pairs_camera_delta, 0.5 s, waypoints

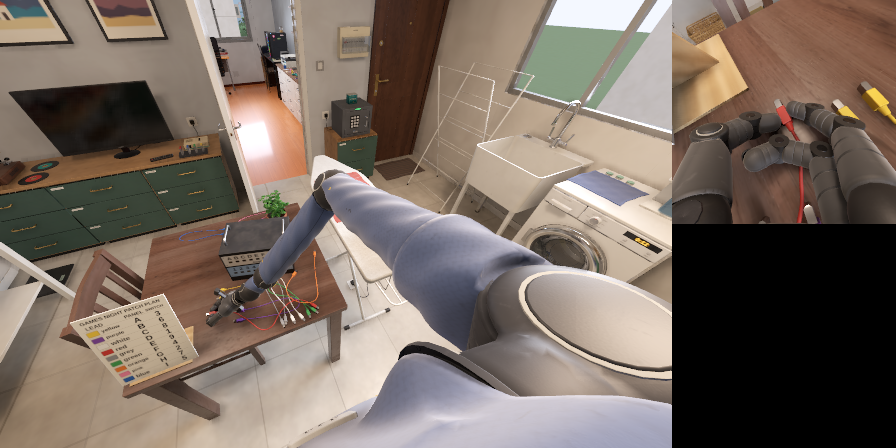R -520 383 1007, -75 49 45, 17 -50 85, 0, tips 0 -15 164, 15 12 175, -15 -25 119. Base. Camera 1731, 0 -72 -69

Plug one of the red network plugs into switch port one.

position x=+1 y=+2 z=+0 rotation rx=+0.0 ry=+0.0 rz=-0.1 grip=+2 thumb thumb_x=+0 thumb_y=-7 thumb_z=+3 index index_x=+0 index_y=+16 index_z=+4 middle middle_x=+0 middle_y=+0 middle_z=+0 | base forward=+0 left=+0 turn_left=+0.0
